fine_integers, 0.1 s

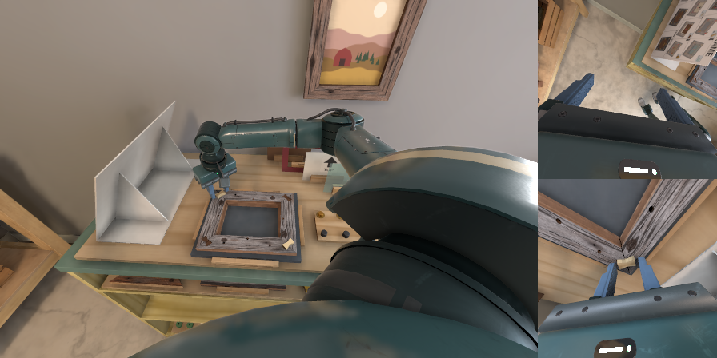R 520 -268 62, 14 -3 -99, 8 100 -2, 38. L 596 253 416, 29 -19 -94, -56 -83 -1, 110. Base. Head -45 42. Camera 88 -59 522, 52 -53 -67, -71 -71 0
51966,-26845,6245,1204,29937,-333,3818,59625,25315,41616,28730,-8754,5092,11000,0,0,0,-7863,7343

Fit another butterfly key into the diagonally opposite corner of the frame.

52076,-26867,6756,1242,30870,-114,3818,59658,25315,41532,28730,-8750,5090,11000,10,22,0,-7841,7340
